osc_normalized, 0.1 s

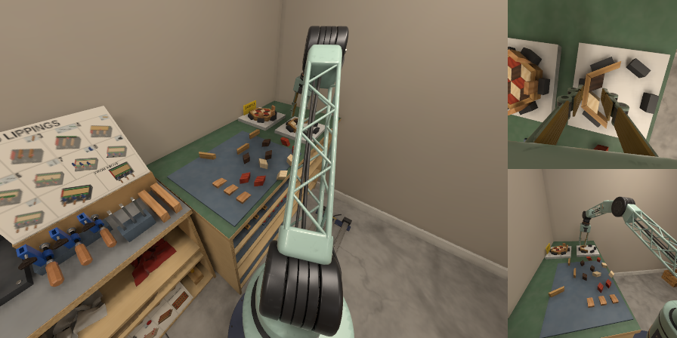R 505 -950 107, 15 -7 -99, -99 -3 -15, 47. Base. Head -52 41. Camera 32 143 601, 47 -59 -66, -79 -62 0

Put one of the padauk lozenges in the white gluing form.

[0.003, 0.102, 0.003, -0.075, 0.037, 0.014, 0.46, 0.000, 0.000, 0.000, 0.000, 0.000]
